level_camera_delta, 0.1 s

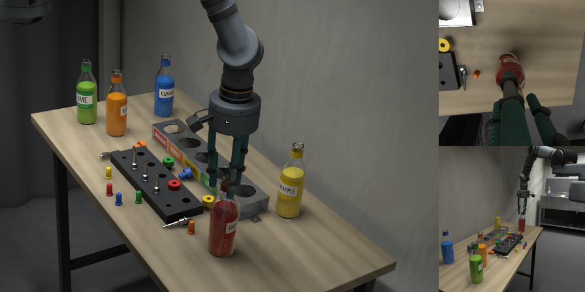R 77 706 1098, 1 100 0, 96 -1 -29, 44. Camera 883, 4 49 87, 100 -9 0

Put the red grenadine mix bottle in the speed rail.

R500500500500500500472
